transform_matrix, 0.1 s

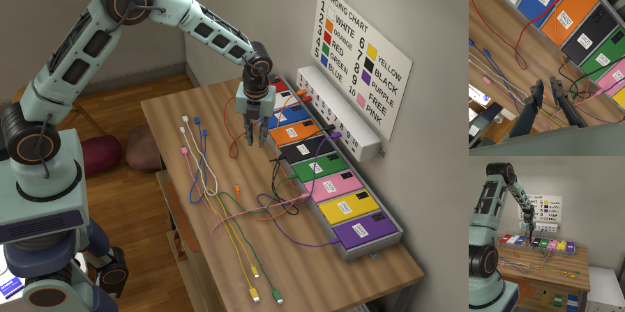R 570 81 134, 5 7 -100, 88 -48 1, 19. Base. Camera 240 -873 1087, 19 68 -71, 96 -28 -1
matrix: 0.474 0.879 0.047 0.570 0.877 -0.476 0.067 0.081 0.082 0.010 -0.997 0.134; gripper: 0.019
base: 0.000 0.000 0.000

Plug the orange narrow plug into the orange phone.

matrix: 0.287 0.958 0.019 0.534 0.957 -0.287 0.046 0.063 0.050 0.005 -0.999 0.103
